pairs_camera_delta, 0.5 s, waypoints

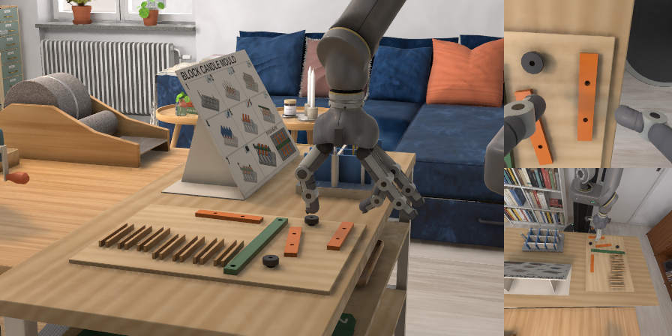R 163 65 1390, 1 96 26, 95 7 -30, 71, tips 0 -57 176, 30 124 157, 0 37 166, -30 119 162. Camera 1264, -1 -97 -26

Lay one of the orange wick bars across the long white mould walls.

position x=-1 y=+19 z=+2 rotation rx=-0.5 ry=-0.1 rz=+0.2 grip=-34 thumb thumb_x=+0 thumb_y=+22 thumb_z=-17 index index_x=+0 index_y=+0 index_z=+0 middle middle_x=+0 middle_y=-14 middle_z=-5 ring ring_x=+0 ring_y=+5 ring_z=-4
